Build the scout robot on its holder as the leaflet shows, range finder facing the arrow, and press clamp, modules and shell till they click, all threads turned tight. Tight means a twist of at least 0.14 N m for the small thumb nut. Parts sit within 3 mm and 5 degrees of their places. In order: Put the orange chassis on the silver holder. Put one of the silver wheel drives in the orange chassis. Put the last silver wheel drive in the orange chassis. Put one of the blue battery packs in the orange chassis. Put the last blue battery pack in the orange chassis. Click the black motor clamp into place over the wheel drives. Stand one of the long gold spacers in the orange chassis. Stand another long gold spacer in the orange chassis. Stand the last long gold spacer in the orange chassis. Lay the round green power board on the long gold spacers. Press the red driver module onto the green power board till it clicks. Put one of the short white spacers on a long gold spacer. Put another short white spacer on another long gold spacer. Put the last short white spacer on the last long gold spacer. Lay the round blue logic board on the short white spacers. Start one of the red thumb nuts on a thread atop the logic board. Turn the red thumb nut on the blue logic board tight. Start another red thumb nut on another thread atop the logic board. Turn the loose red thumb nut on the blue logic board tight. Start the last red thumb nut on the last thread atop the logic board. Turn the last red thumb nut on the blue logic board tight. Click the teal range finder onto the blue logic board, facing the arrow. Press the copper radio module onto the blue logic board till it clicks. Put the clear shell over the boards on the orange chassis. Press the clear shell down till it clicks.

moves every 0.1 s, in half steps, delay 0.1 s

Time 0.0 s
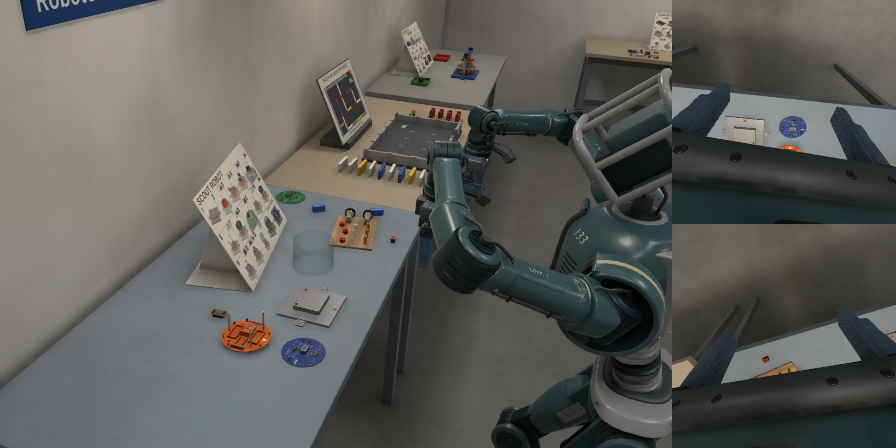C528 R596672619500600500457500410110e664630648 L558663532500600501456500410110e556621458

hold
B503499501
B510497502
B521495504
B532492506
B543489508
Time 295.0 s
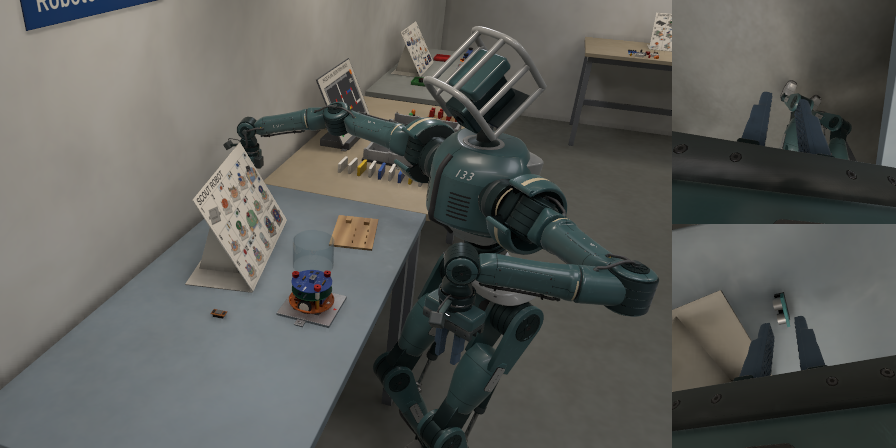C528 R435721724500600500526500596024e508651711 L562698490500600499432500573027e637648483

hold
hold
R499520497
R501542496
R501552496
R501548498
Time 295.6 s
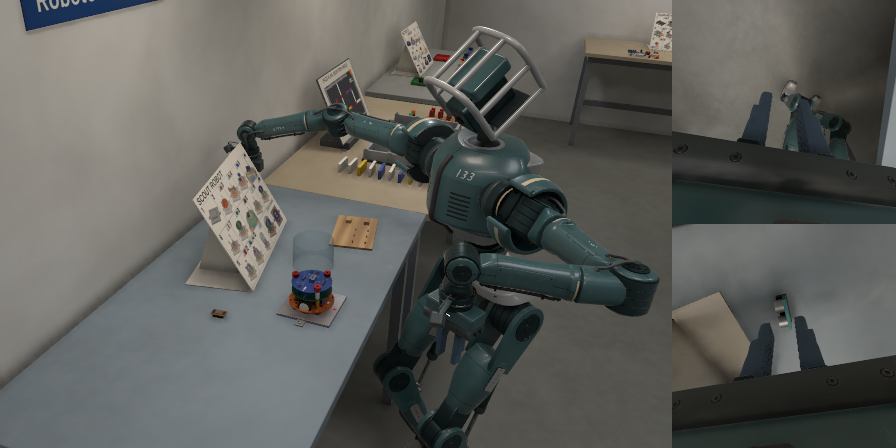C528 R435726723500600500526500596024e507654710 L562698490500600500432500573027e637648483

R501540498502500501500
R501532498
R500518500
hold
hold
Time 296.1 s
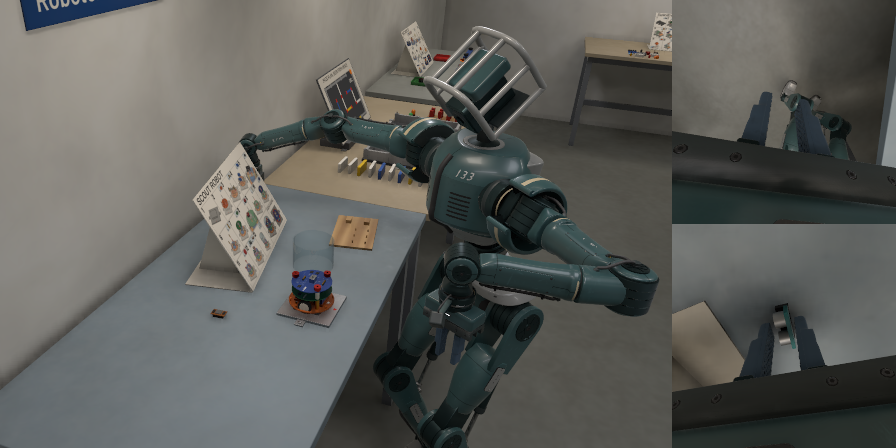C528 R435735723500600500527500596024e506657708 L562698490500600500432500573027e637648483

R500500500
R500500500500500500476
hold
hold
hold
R502498501
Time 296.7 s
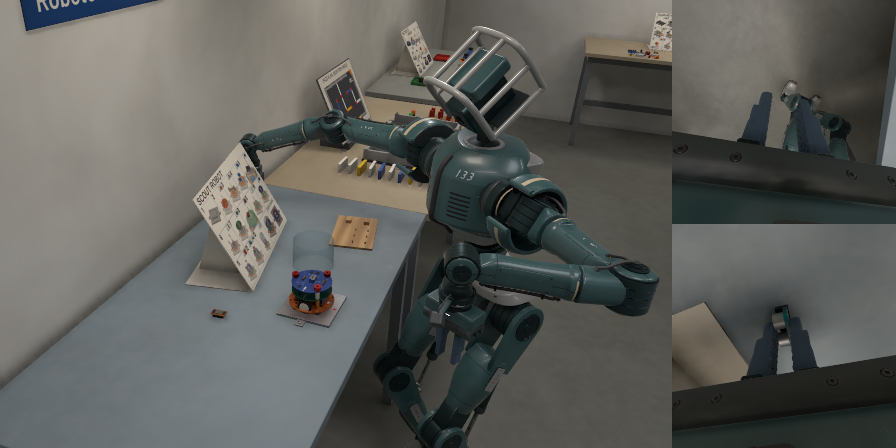C528 R435735723500600500526500596014e506657708 L562698490500600500432500573027e637648483

R507480500500498500500
R519462501500496500500
R550464505498488499500
R582474505498480499500
R598478494498474499500
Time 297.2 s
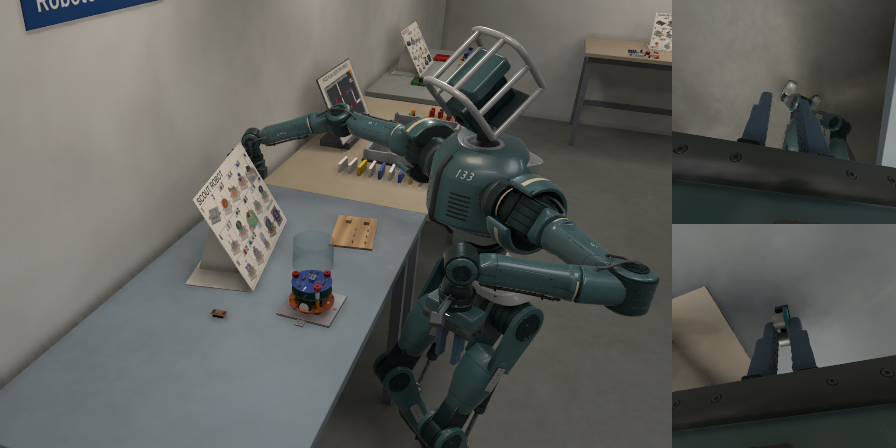C528 R443728724500600501520499598014e518652721 L562698490500600500432500573027e637648483

R600476478498470499500
R594474458498468499500
R586474438499466497500
R568474418499468497500
R552476405501470498500
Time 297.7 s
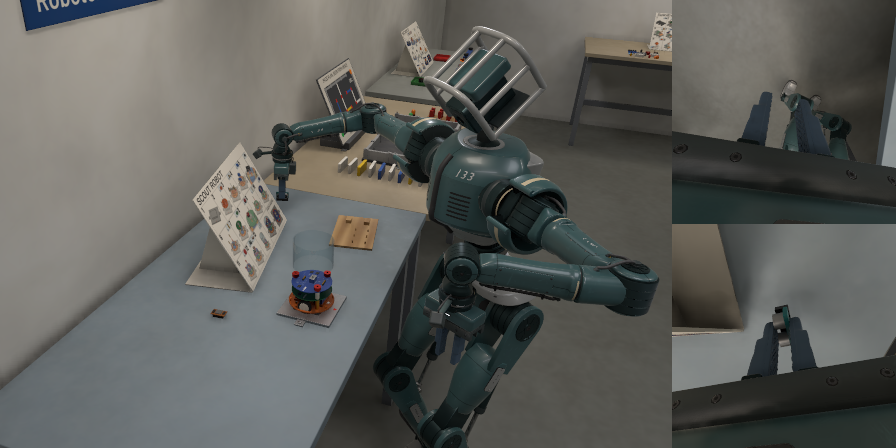C528 R466721714499600501493499600014e540658734 L562698490500600500432500573027e637648483

R540478399499472497500
R535478395499472497500
R532478393498472499500
R529478394498474499500
R529478394498474499500
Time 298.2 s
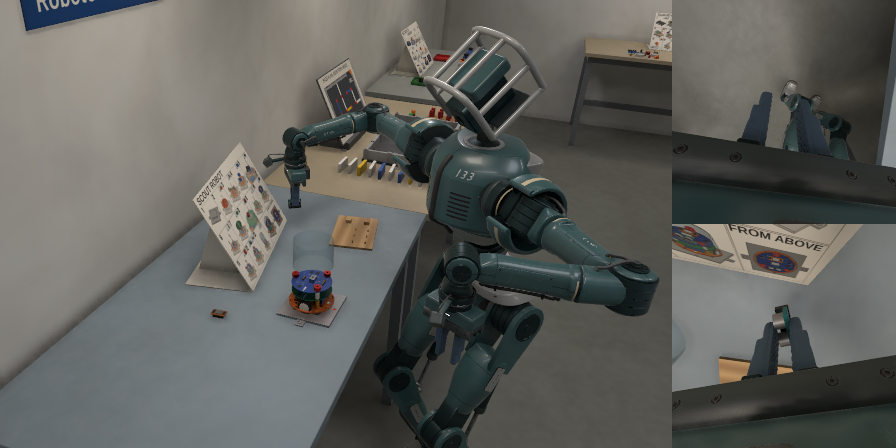C528 R477715687499600501468499595014e536656732 L562698490500600499432500573027e637648483

R530480392498474499500
R532480393500474500500
R530478395500474500500
R530478395498474499500
R529478394498474499500e433466445
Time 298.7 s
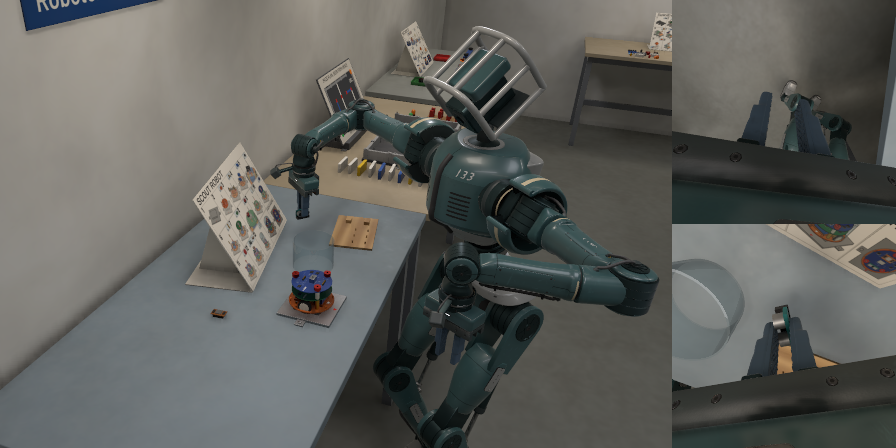C528 R484710660499600501446499584014e520651723 L562698490500600499432500573027e637648483

R529478394498474499500
R528476395500474500500
R528478395500474500500
R526480394498474499500
R523478392498474499500
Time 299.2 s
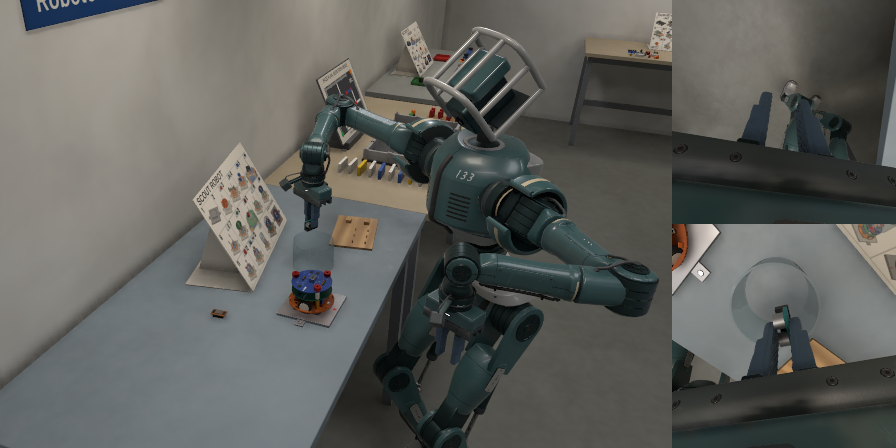C528 R492704632499600501428498569014e503642703 L562698490500600499432500573027e637649483

R520478393499474502500
R520478393499474502500e462470396
R518478391498474499500e470472395
R515478392498474499500
R514482394499474502500
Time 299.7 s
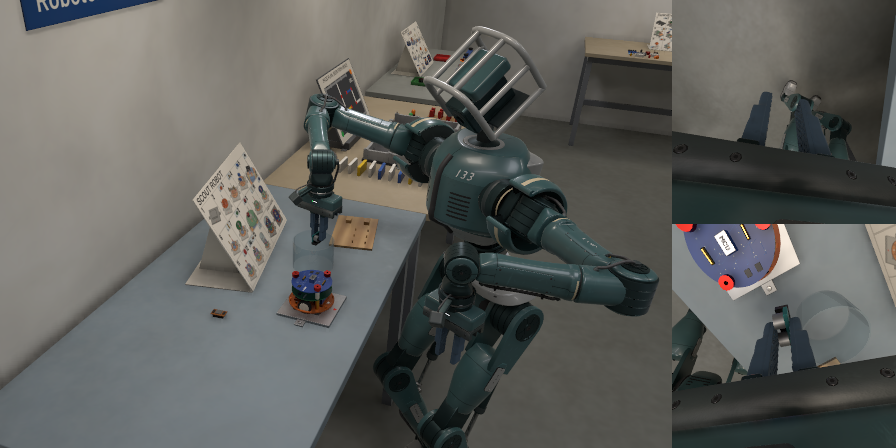C528 R497698604499600501413499550014e493635675 L562698490500600499432500573027e637648483

R514492401499476502500
R514506412499478502500
R507530440500486500500
R503550468500492500500
R501554488
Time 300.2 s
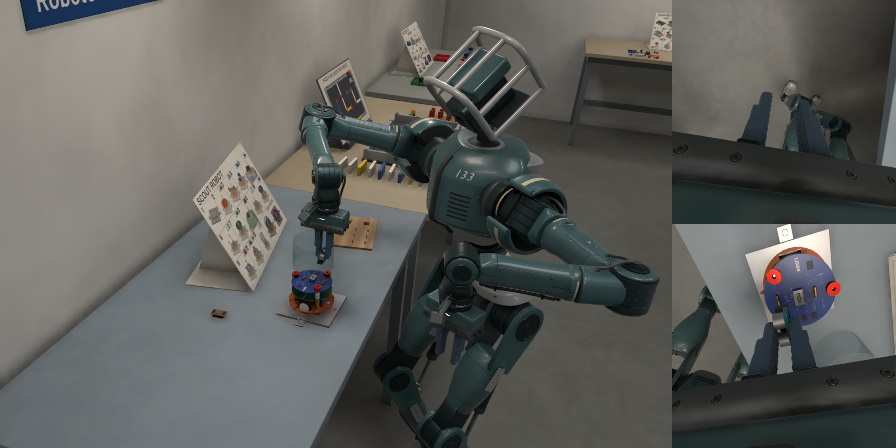C528 R500700582499600501406498534014e491638655 L562698490500600499432500573027e637648483

R501548498
R502530501
R499512502
hold
hold
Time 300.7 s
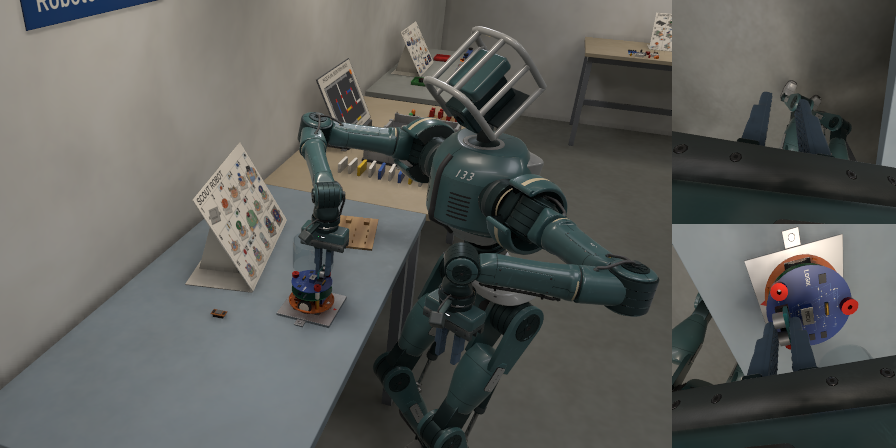C528 R500709581499600501406498533014e491641654 L562698490500600500432500573027e637648483

R505508503497500498500
R507514505495500497500
R505510503
R502502501
hold
